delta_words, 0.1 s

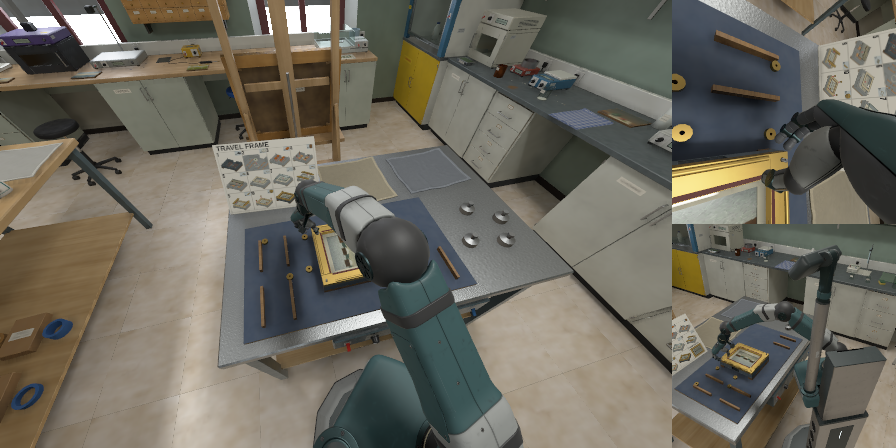R -92 654 500, 38 92 2, -80 32 51, 39, tips 15 20 124, 24 73 125, 6 74 125. Base. Head 36 51. Camera 776, 0 78 63, 100 0 0

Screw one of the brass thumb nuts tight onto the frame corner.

R left 17 down 2 away 19 tipaway 3 cw 15 tipleft 9 open 1t500499500i500500500m500500500 B500500500 E501500
